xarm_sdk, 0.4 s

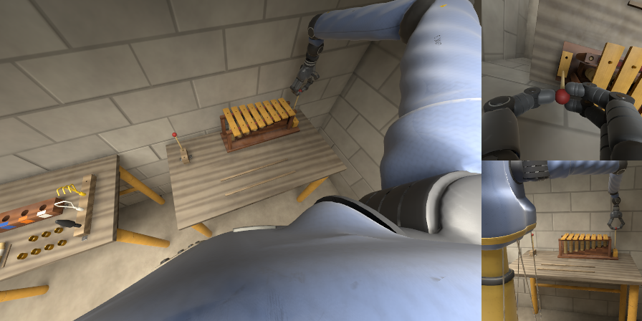R 900 -644 265, 2 -2 -100, -25 97 -3, 13, tips 0 -21 158, 15 15 160, -15 16 160. Base. Head -16 58. Camera 124 -28 924, 50 -14 -85, -28 -96 0
arm.set_servo_cartesian([899.5, -643.9, 265.2, -178.4, 0.9, -165.7])
arm.set_gripper_position(75)
arm.move_thumb(0.0, -20.9, 158.3)
arm.move_index(15.2, 14.6, 159.7)
arm.move_middle(-15.2, 15.6, 159.8)
base.move(0.0, 0.0, 0.0)
head.move(-16.0, 58.3)

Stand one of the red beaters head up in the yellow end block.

arm.set_servo_cartesian([899.5, -643.7, 262.1, -178.4, 0.9, -165.7])
arm.set_gripper_position(0)
arm.move_thumb(0.0, -13.7, 154.9)
arm.move_index(15.2, 9.5, 157.5)
arm.move_middle(-15.2, 7.8, 156.0)
base.move(0.0, -0.1, 0.0)
